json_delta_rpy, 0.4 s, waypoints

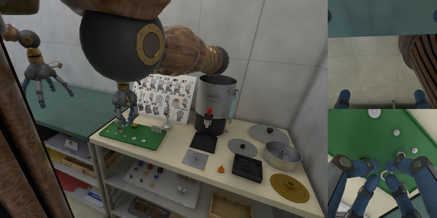R 482 72 73, 0 0 -100, 1 100 0, 21, tips 0 -20 179, 19 0 179, 0 20 179, -20 0 179. L 354 475 188, 1 0 -100, 68 -74 0, 195, tips 0 110 179, 110 0 179, 0 -110 179, -110 0 179. Base. Camera -147 -403 548, 82 34 -46, 39 -92 2

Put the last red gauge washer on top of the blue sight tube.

{"right": {"position": {"x": -10.8, "y": 54.6, "z": -31.1}, "rotation": {"roll": 0.3, "pitch": 0.0, "yaw": 5.2}, "thumb": {"thumb_x": 0.0, "thumb_y": 0.3, "thumb_z": -0.4}, "index": {"index_x": 0.6, "index_y": 0.0, "index_z": -0.2}, "middle": {"middle_x": -0.9, "middle_y": 0.0, "middle_z": 0.1}, "ring": {"ring_x": -0.2, "ring_y": 0.0, "ring_z": -0.2}}, "left": {"position": {"x": 0.0, "y": -0.2, "z": -0.1}}, "base": {"forward": 0.0, "left": 0.1, "turn_left": 0.0}}
